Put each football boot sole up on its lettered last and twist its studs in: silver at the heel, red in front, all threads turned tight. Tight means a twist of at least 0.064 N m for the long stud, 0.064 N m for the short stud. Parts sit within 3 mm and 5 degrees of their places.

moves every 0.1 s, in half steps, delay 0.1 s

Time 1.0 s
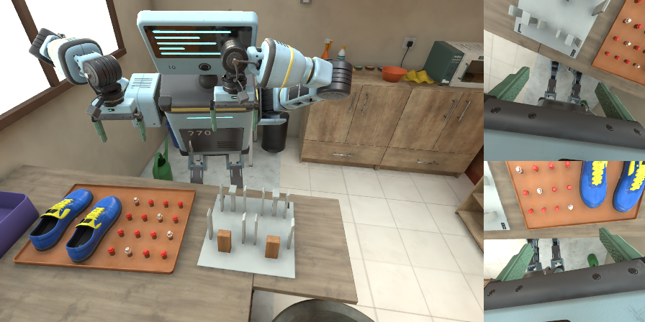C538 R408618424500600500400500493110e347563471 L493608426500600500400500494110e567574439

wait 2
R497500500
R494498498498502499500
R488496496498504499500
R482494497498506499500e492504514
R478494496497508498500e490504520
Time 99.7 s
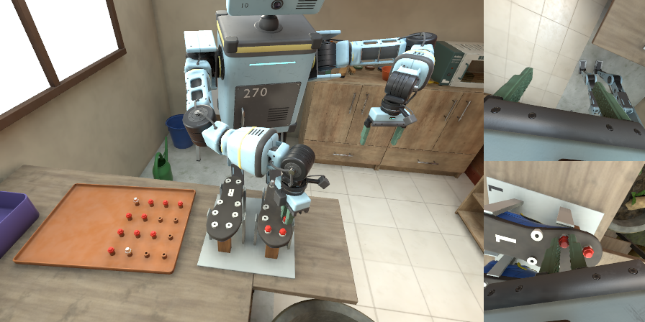C538 R534655377500600500518500402016e470602420 L620632444500600500400500499100e663568508

R500500500499606502500
R500500500499606502500
R500498500499608502500
R502498501499608502500e500506500
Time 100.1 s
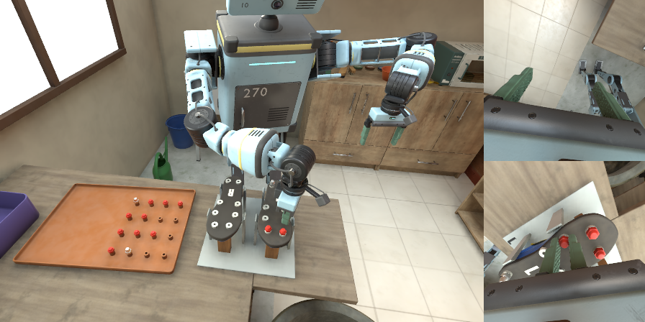C538 R534655377500600500441500419016e472605421 L620632444500600500400500499100e663568508

R502500501499606502500
R500498500499606502500
R500498500497600500500
R499500502497592500500
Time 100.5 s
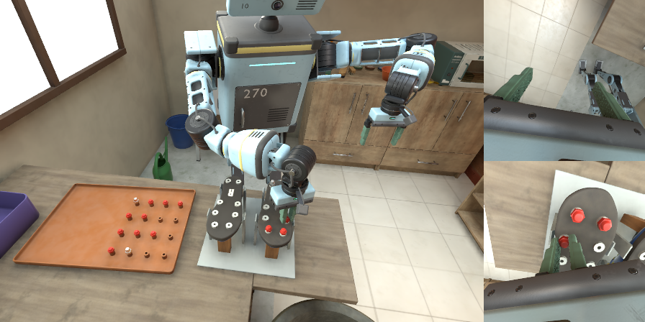C538 R535655377500600500401500487016e472607422 L620632444500600500400500499100e663569508

R499500502499580502500e502504504
R500500500499566502500
R502500501500552500500
R500502503500538500500
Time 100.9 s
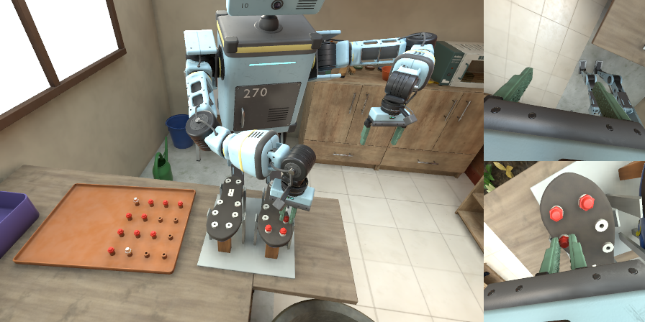C538 R534655377500600500410500543016e472608422 L620632444500600500400500499100e663569508

R500498500500520500500
hold
hold
R502498501500502500510
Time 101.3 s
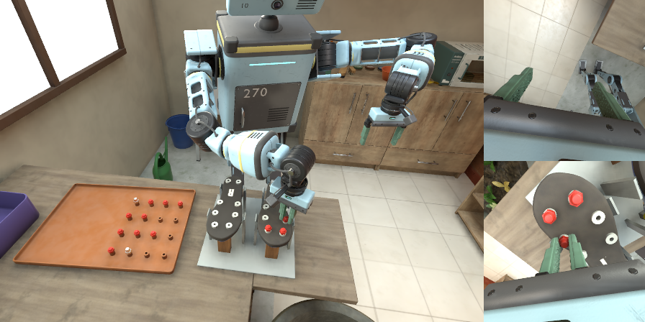C538 R534655377500600500416500554016e472609422 L620632444500600500400500499100e663569508

R502498501500502500509
hold
R500502500
R498498499
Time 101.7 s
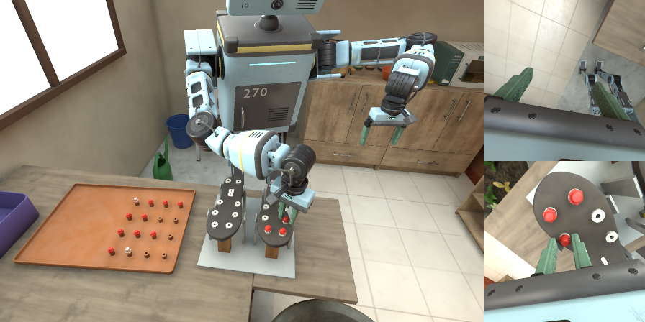C538 R535655377500600500416500555025e473609422 L620632444500600500400500499100e663569508

R490476500500496500500
R476454502500490500500
R450458503500480500500
R428476503500470500500
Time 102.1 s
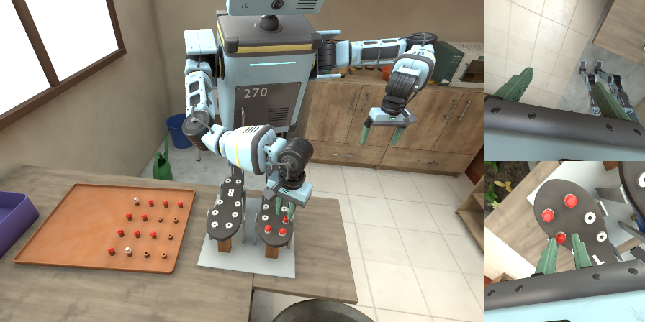C538 R527647378500600500410500545025e466607421 L620632444500600500400500499100e663569508

R415492504503464500500e417500498
R414496506503462500500e416498502
R415498507502464501500
R415500507502464501500
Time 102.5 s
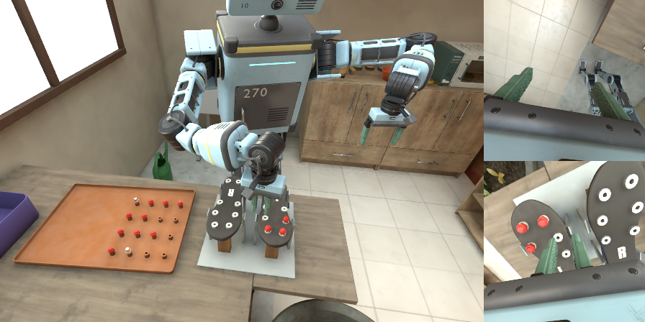C538 R510646379500600500402500521025e448607422 L620632444500600500400500499100e663569508

R414500506503464500500
R414500506501464498500
R414500506500464500500
R415500507502464501500
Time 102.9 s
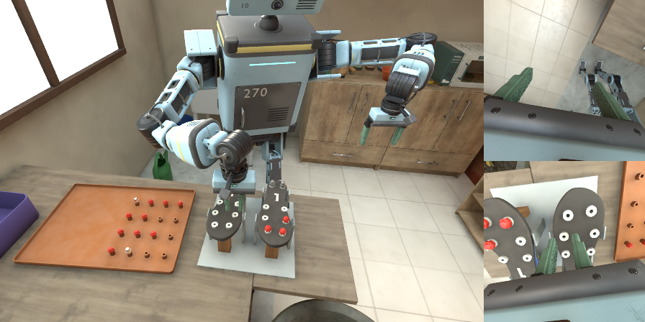C538 R491646380500600500400500493025e431607426 L620632444500600500400500499100e663569508

R414500506503464500500
R414500506501464498500
R415500507500464500500e435482534
R415500507502464501500
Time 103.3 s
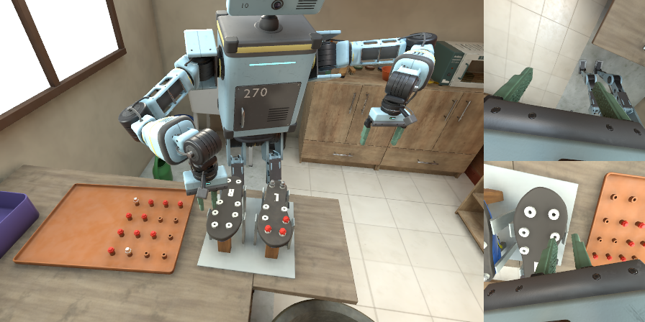C538 R472646381500600500406500465025e416605433 L620632444500600500400500499100e663569508

R414506506503464500500
R412518507501464498500
R412526507500462500500
R415536507500464500500
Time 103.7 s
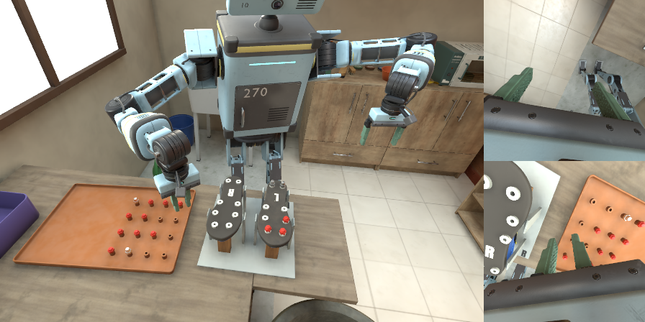C538 R452650383500600500420500440025e404602442 L620632444500600500400500499100e663568508

R418550506500466500500
R422562507500468500500
R431574506500470500500
R442582504500474500500
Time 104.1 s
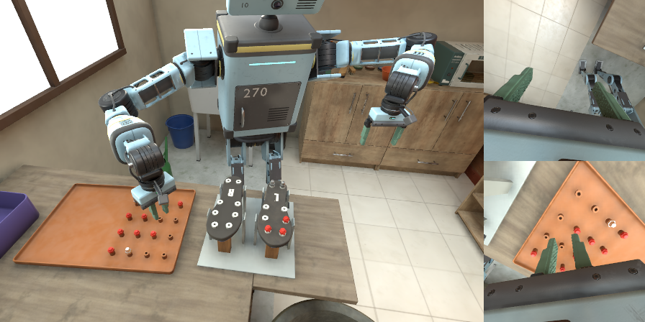C538 R435663384500600500437500422025e396603450 L620632444500600500400500499100e663568508

R456574505500482500500
R469556505500488500500
R484530501500492500500
hold
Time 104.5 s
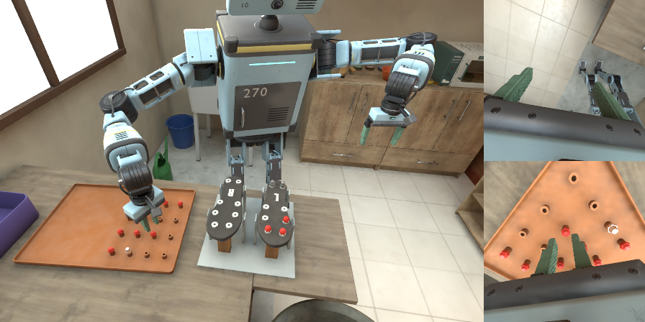C538 R428676384500600500446501416025e396606453 L620632444500600500400500499100e663568508

R500500500
hold
R500504500
R500520500
R498538499499502502500
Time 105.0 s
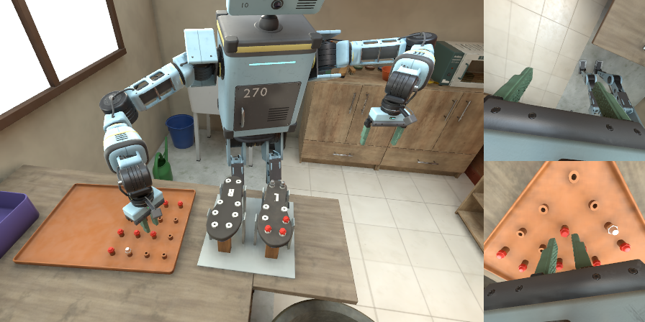C538 R428677384500600500446500416025e396607452 L620632444500600500400500499100e663568508

R498542499e506510495
R500532500500500500500
R500516500
hold
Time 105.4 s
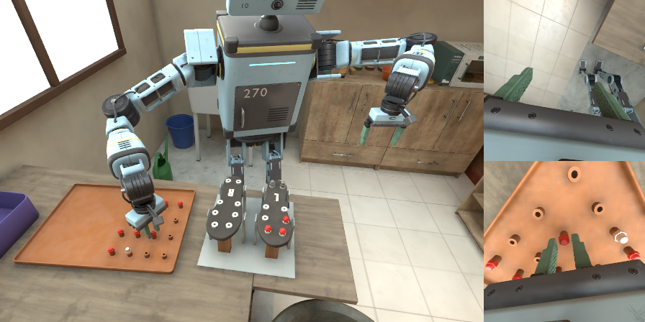C538 R428685384500600500445500416025e397609452 L620632444500600500400500499100e663569508

hold
R501500498500500500475
hold
R500500500
